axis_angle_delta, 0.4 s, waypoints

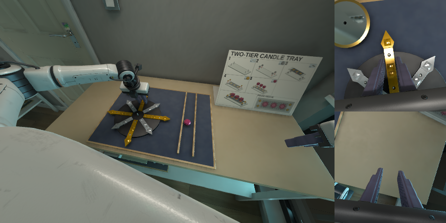R 437 -291 177, 32 -4 -95, 36 -92 16, 35. L 516 349 34, 31 8 -95, 25 -97 0, 26. Base. Head 23 50. Camera 140 30 508, 58 25 -77, 39 -92 0

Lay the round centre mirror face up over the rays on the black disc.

left position: 0.1 0.1 0.6; gripper: 3.5
base: 0.0 0.0 0.0
